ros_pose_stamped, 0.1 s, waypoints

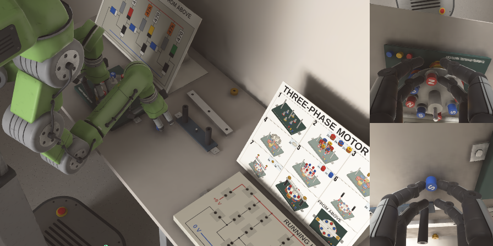R 426 -206 807, 27 -11 -96, 36 93 0, 16, tips 18 -15 147, 18 16 147, -18 12 146, -18 -12 146. L 354 13 848, -2 1 -100, 13 99 0, 26, tips 18 21 146, 18 -21 147, -18 -20 147, -18 20 146. Base. Camera -352 -910 2005, 52 41 -75, 62 -78 0
right_pose: {position: {x: 0.4260, y: -0.2057, z: 0.8066}, orientation: {x: 0.183, y: 0.972, z: -0.028, w: 0.145}}
right_gripper: {position: 0.0157}
right_thumb: {thumb_x: 0.0182, thumb_y: -0.0155, thumb_z: 0.1470}
right_index: {index_x: 0.0184, index_y: 0.0162, index_z: 0.1470}
right_middle: {middle_x: -0.0184, middle_y: 0.0122, middle_z: 0.1457}
right_ring: {ring_x: -0.0184, ring_y: -0.0124, ring_z: 0.1456}
left_pose: {position: {x: 0.3542, y: 0.0134, z: 0.8483}, orientation: {x: -0.067, y: -0.998, z: -0.003, w: 0.012}}
left_gripper: {position: 0.0258}
left_thumb: {thumb_x: 0.0183, thumb_y: 0.0209, thumb_z: 0.1460}
left_index: {index_x: 0.0184, index_y: -0.0209, index_z: 0.1471}
left_middle: {middle_x: -0.0184, middle_y: -0.0201, middle_z: 0.1468}
left_ring: {ring_x: -0.0184, ring_y: 0.0198, ring_z: 0.1464}
base: {forward: 0.0000, left: 0.0000, turn_left: 0.000}

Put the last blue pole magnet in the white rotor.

right_pose: {position: {x: 0.4258, y: -0.2068, z: 0.8067}, orientation: {x: 0.188, y: 0.971, z: -0.026, w: 0.145}}
right_gripper: {position: 0.0007}
right_thumb: {thumb_x: 0.0182, thumb_y: -0.0001, thumb_z: 0.1403}
right_index: {index_x: 0.0184, index_y: -0.0034, index_z: 0.1377}
right_middle: {middle_x: -0.0184, middle_y: -0.0027, middle_z: 0.1384}
right_ring: {ring_x: -0.0184, ring_y: 0.0019, ring_z: 0.1387}
left_pose: {position: {x: 0.3545, y: 0.0133, z: 0.8477}, orientation: {x: -0.066, y: -0.998, z: 0.000, w: 0.008}}
left_gripper: {position: 0.0253}
left_thumb: {thumb_x: 0.0182, thumb_y: 0.0213, thumb_z: 0.1460}
left_index: {index_x: 0.0184, index_y: -0.0201, index_z: 0.1471}
left_middle: {middle_x: -0.0184, middle_y: -0.0200, middle_z: 0.1467}
left_ring: {ring_x: -0.0184, ring_y: 0.0199, ring_z: 0.1464}
base: {forward: 0.0001, left: 0.0001, turn_left: 0.000}
